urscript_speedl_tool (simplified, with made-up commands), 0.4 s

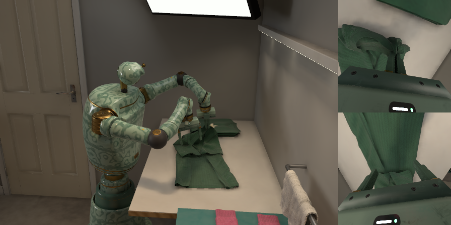R 112 717 1596, 17 98 2, -97 17 -16, 97. L 234 747 1871, 14 97 18, 99 -14 -1, 4. Base. Camera 1708, 0 33 94, 100 1 0

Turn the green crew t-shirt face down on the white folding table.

right: speedl(in_tool([0.000, 0.000, 0.000, 0.00, 0.00, 0.00]), a=5)
right: rq_move(30)
left: speedl(in_tool([0.017, 0.004, 0.005, 0.00, -0.01, 0.03]), a=5)
left: rq_move(255)
set_base([0.015, -0.042, 0.038])
